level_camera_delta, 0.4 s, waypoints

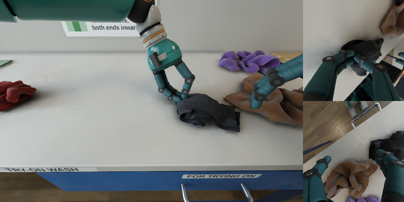R 258 146 150, 0 100 0, -87 0 49, 111, tips 0 -64 146, 12 64 146, -12 63 147. L 81 204 266, 47 84 -28, 73 -54 -42, 0, tips 0 9 145, 12 -5 145, -12 -5 146. Base. Head 0 40. Camera 1048, 0 64 77, 100 0 0

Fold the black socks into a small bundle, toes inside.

R497480502500500500499t500501500i500499501m500500500 L500501500500500500500t500500500i500498501m500498500
